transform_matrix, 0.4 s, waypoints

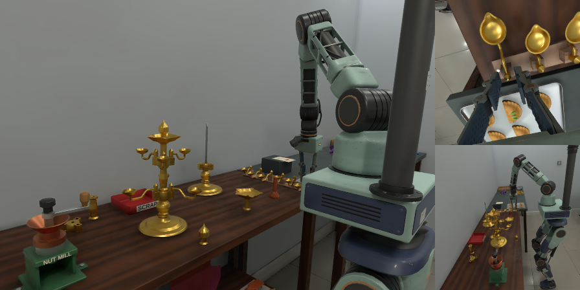R 355 -389 61, 1 -13 -99, 100 -1 1, 28. Base. Camera -216 786 413, 67 -72 -18, -73 -68 3
matrix: 0.006 1.000 0.007 0.355 0.991 -0.005 -0.132 -0.389 -0.132 0.008 -0.991 0.061; gripper: 0.028
base: 0.000 0.000 0.000

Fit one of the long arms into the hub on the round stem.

matrix: 0.002 1.000 0.005 0.355 0.991 -0.002 -0.134 -0.388 -0.134 0.006 -0.991 0.055
